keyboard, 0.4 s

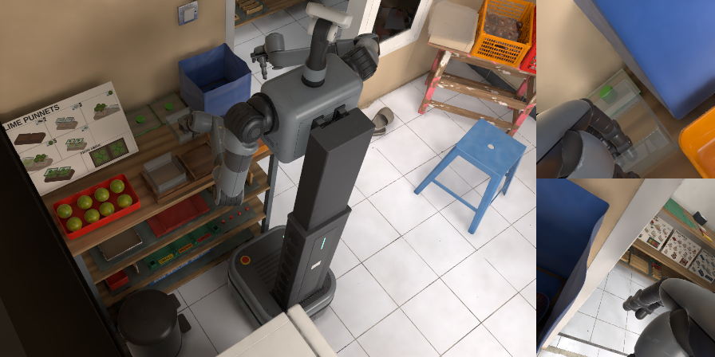R 83 1588 1673, 3 100 -8, -32 9 94, 96, tips 17 -13 122, 29 104 124, 6 107 125, -13 40 67. L -186 1688 1377, 0 100 1, 57 1 -82, 13, tips 16 -32 124, 25 -61 125, 6 -63 125, -13 -40 67. Base. Camera 1726, 6 82 57, 100 -7 0

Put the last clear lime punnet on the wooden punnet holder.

L> x13 thumb 0 -9 -1 index 0 9 -1 middle 0 8 0
